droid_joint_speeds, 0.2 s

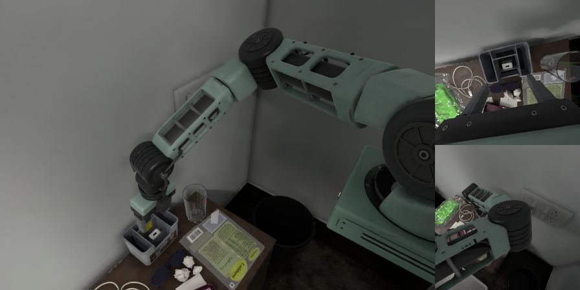R joints 31 93 58 102 69 -58 -101, 706 -22 658, 15 0 -99, 1 -100 0, 81. Torso joints 676. Camera 303 243 1287, 46 -62 -63, -80 -60 1

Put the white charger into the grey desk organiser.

[0.05, -0.09, 0.05, 0.17, 0.02, -0.07, 0.07, 0.06, -0.001]
